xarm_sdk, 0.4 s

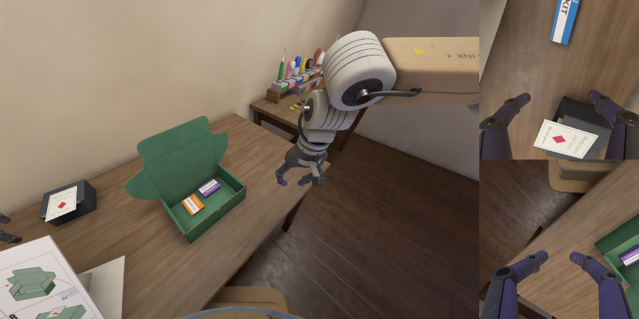R 390 -151 192, 10 0 -99, 0 100 0, 31, tips 0 -24 146, 0 23 147. L 292 656 99, 1 -1 -100, 53 85 0, 84, tips 0 51 146, 0 -50 147. Base. Head 0 44. Camera 106 3 558, 72 0 -70, 0 -100 0
right.set_servo_cartesian([390.3, -151.1, 191.8, -180.0, 6.0, -179.7])
right.set_gripper_position(208)
right.move_thumb(0.0, -24.2, 145.7)
right.move_index(0.0, 23.2, 146.6)
left.set_servo_cartesian([292.2, 656.2, 98.7, 179.9, 0.8, 148.1])
left.set_gripper_position(569)
left.move_thumb(0.0, 50.8, 146.3)
left.move_index(0.0, -50.2, 146.8)
base.move(0.0, 0.0, 0.0)
head.move(0.1, 44.0)

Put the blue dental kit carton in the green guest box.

right.set_servo_cartesian([390.3, -151.2, 191.7, -180.0, 6.0, -179.7])
right.set_gripper_position(212)
right.move_thumb(0.0, -24.1, 145.6)
right.move_index(0.0, 23.5, 146.7)
left.set_servo_cartesian([209.8, 735.5, 80.9, 179.1, -5.0, 136.8])
left.set_gripper_position(572)
left.move_thumb(0.0, 51.3, 146.3)
left.move_index(0.0, -49.9, 146.8)
base.move(0.1, -0.1, 0.0)
